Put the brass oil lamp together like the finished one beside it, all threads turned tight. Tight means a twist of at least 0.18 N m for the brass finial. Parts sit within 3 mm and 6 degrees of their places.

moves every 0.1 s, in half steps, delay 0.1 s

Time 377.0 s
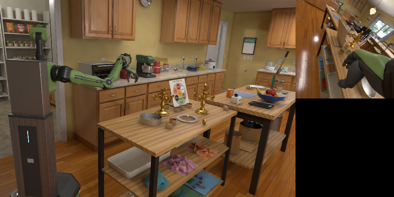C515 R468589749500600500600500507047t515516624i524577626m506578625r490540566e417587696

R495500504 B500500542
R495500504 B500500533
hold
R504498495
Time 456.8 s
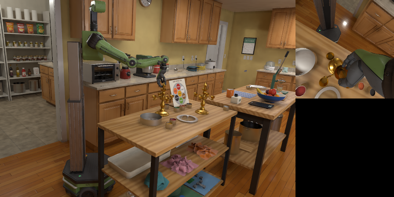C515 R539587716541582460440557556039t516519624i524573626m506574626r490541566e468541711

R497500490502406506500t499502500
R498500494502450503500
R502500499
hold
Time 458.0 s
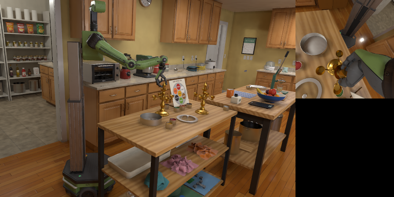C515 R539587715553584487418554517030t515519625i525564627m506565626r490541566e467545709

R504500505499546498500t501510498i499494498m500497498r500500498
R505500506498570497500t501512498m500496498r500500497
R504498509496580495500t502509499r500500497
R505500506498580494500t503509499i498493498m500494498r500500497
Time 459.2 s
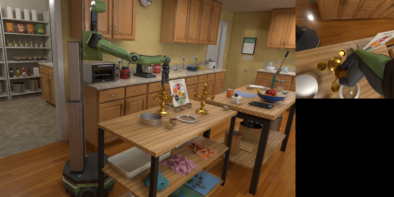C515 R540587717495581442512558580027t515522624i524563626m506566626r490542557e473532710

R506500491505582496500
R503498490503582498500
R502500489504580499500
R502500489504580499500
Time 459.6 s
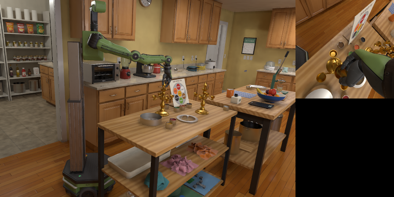C515 R541587717467583455556555562027t515523624i524563626m506566626r490543556e474528709

R500500487504582499500i498492498m500491496
R498500487504582499500
R496500485504580499500
R495500486506580501500
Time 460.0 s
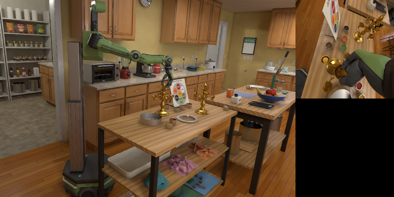C515 R542587716450585483581553524027t515524624i524564626m506567626r490543556e475527706

R492500486504580502500
R490500487504580502500
R490502487504580502500
R487502490504580505500
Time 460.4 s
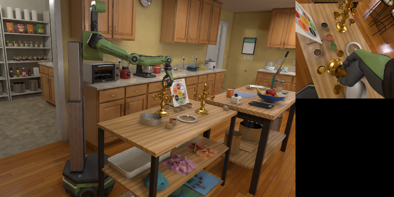C515 R542587715449585515582553478027t516524624i524564626m506567626r490543556e473533703

R486500491504580505500
R486500491502580506500
R484502492502580506500
R482500496501580504500t500508498
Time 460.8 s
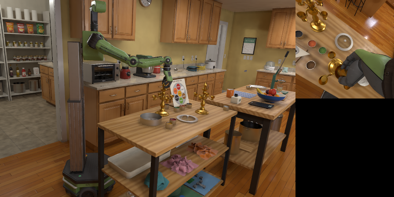C515 R542588714464583542556556439027t517524624i524564626m506567625r490543556e471538701

R480500497501580504500
R482500499500580507500
R483500500500580507500
R482500503499580506500t498509498
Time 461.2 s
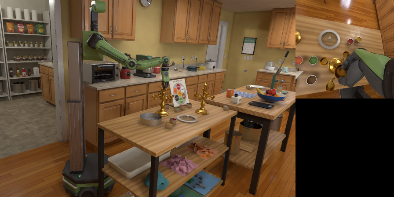C515 R542588714491582556513557419027t518523624i524564626m506566625r490543556e469543700

R482498506499580506500
R483498508499580506500
R486498511498580504500
R486498511498580504500
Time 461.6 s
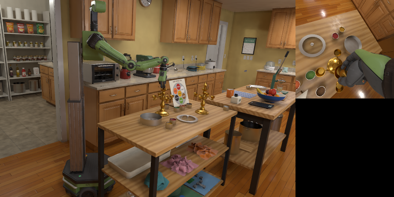C515 R541588713520583552465556425027t517522624i524563626m506565625r490543556e467546701

R487498512498578504500
R490498513498562504500
R493498510498532501500
hold
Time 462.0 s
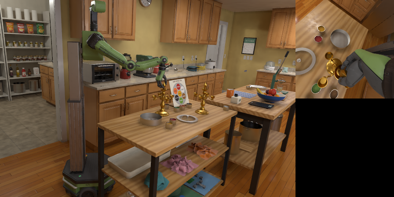C515 R540588714541584535433554449027t516522624i524563626m506565625r490543556e466547704

hold
Rt499508499i499495499m500495499
Rt500503500i500498500m500498500
Rt500499500i500501500m500501500
Rt500498500i500502500m500502500
Rt499496499i499503499m500503499
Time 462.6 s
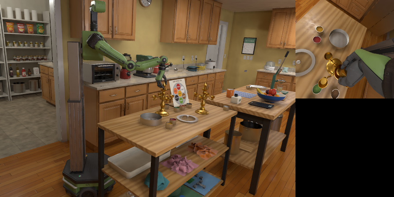C515 R540588714542584535433554450030t517521624i525565627m507567626r490543556e466547704

Rt500496499i499503499m500504499
Rt499498500i499509499m500505500r500498504
Rt499502501r500499505
R500500500500494500500i500505500r500500506
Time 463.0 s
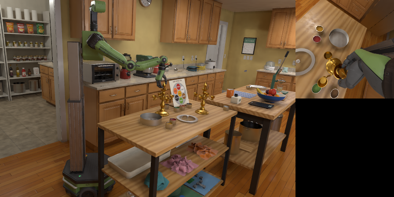C515 R540588715541584535433554449040t516518624i524572626m507572625r490541558e466547704

R503500498502456499500i500499500r500499506
R506500495503414498500i500498500
R508500494503388498500r500499503
R509500496503384498500
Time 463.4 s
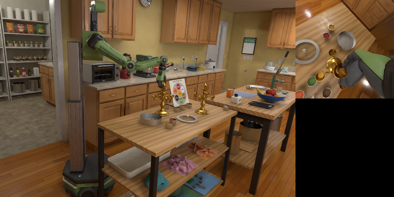C515 R540588715525583550458556428038t515520625i524574626m507573625r490540565e466547703

R512500499502382496500
R511500502501382494500
R511500504500384493500
R509498506500384493500
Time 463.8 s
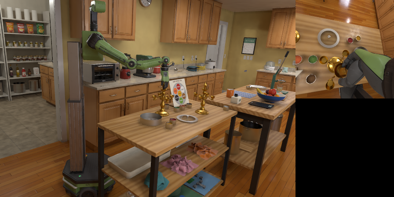C515 R540588715481582554526557422038t515520625i524573626m507573625r490540566e469543701

R507498510498382494500
R506498511496382495500
R504500512495382496500
R502500513495384496500
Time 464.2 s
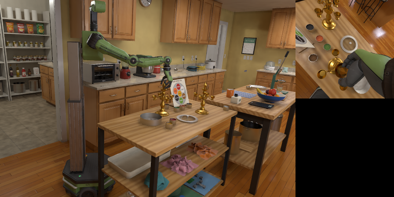C515 R541588715451584523577554466038t515520625i524573626m507573625r490540566e472536702

R501500514494384499500
R497500512494384499500
R494498512493382500500
R491500512493382500500
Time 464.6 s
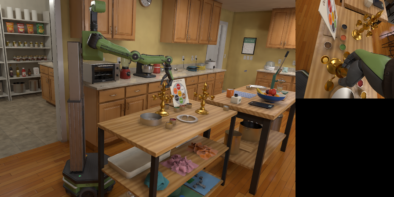C515 R541588716452584476578554532038t515520625i524573626m507573625r490540566e475528706

R492498509494382502500
R489502508494382505500
R488502504495384506500
R488500501496384505500
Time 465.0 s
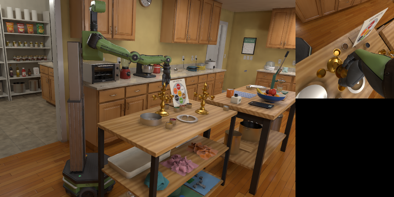C515 R540588716485582445528557577038t515520625i524573626m507573625r490540566e474530709

R489500498498382507500
R489500496498382507500
R490500493500384507500
R490500490500384507500
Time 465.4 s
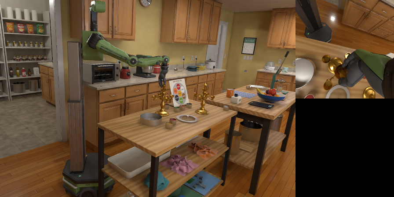C515 R539588716528581449461558571038t515520625i524573626m507573625r490540566e470538711

R494498489503382508500
R498500487502390506500
R498500491502430503500
R499500496501472502500
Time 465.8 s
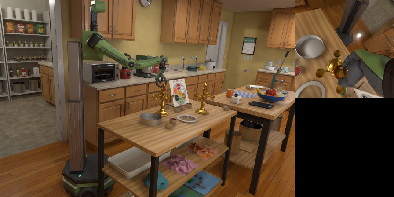C515 R539588715552584484420555523039t516519625i524573626m507573625r490540566e467544709

Rt499502499
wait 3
R500500500
R500502500
hold
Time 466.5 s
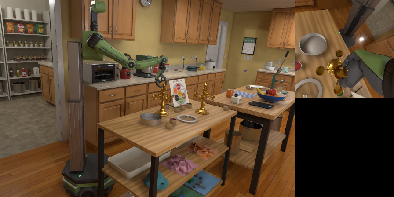C515 R539588715553584486418555519038t515520624i524573626m507573625r490540566e466545709

R500500500
Rt499502500
hold
R500500500500498500500t500500501i500494500m500495500
R502500499498496501500t500499500
R500500497i500494500m500494500
R502498499500498500500i500494500m500494500
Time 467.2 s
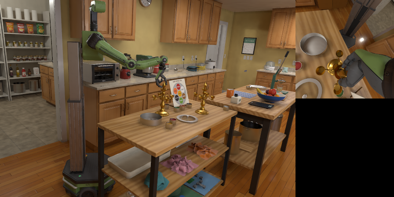C515 R539588715552584487418554517034t514519624i524568626m507569625r490540566e467545709

R500498500i500494500m500494500
R500498500500500500500i500494500m500499500
R501498502499518498500t501503500i500498499m499498499
R504500505498548497500t501508499i499497498m499496498r500500499
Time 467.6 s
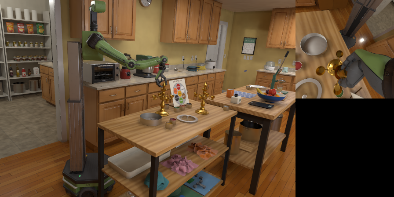C515 R539588715552584487418554518031t514519624i524564626m507566626r490540566e467545709

R504500509498570497500t501509499i499496498m500495498r500500497
R504500509498578497500t501507499
R506500508498580494500m500494498r500500497
R505500506498580494500r500500497
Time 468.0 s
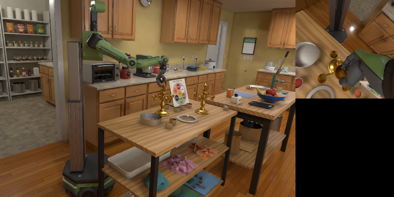C515 R539588715542583462436556553028t515522624i524564625m507566626r490540563e468542710

R506500505500580493500t501508499i499495499m499493498
R507500502501580494500t501509498r500500497
R508500501501580494500m500493497
R509498498501580494500r500501497
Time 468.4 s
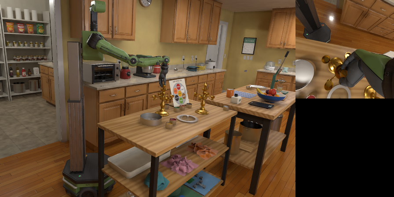C515 R540588716518581444477559578028t514522624i524563625m506566626r490540559e470537711

R508498497501580494500i499495498
R508498494504582495500
R508498494504580495500t503509499r500501499
R507498492504580495500
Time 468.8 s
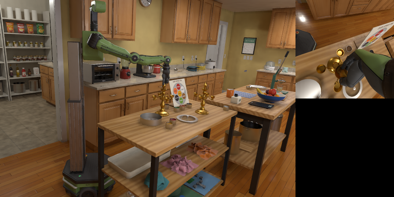C515 R540588716488582444525557578027t514523624i524564625m507567625r490541557e473531710

R506498491505580496500
R504498489503582498500i499494499m499491498r500501499
R503498488504580499500
R502500486504580499500
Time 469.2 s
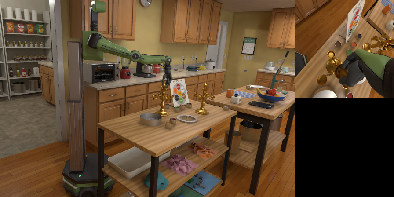C515 R541588716462584461564554554027t514524624i524565625m506568626r490543556e475527708

R499500486504580499500
R498500484504582499500
R496500485506582501500
R494500485504580502500
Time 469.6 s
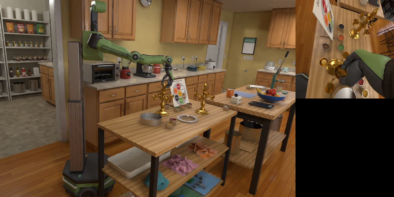C515 R542588716448585491584552512027t515524624i524565626m506567627r490543556e474529705

R492500486504580502500t501506499i499492498m500490496
R489502486504580502500
R488502487502582503500
R486500488504580505500
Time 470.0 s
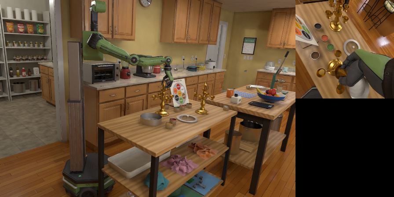C515 R542588715452585523578553467027t516524624i525565626m506567626r490543556e473535703

R486500491502580506500
R484500492502580506500t499507499
R482500493502580506500
R482500496501580504500
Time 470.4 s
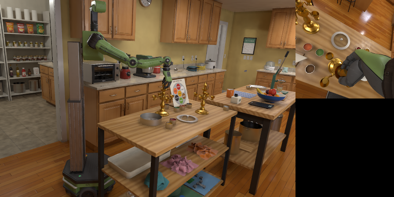C515 R542588714470583547547556431027t516523624i525564626m506567626r490543556e470540701

R483500498499580506500
R482500499500580507500
R483500500499580506500
R482500503499580506500t498508498i498494498m500492497
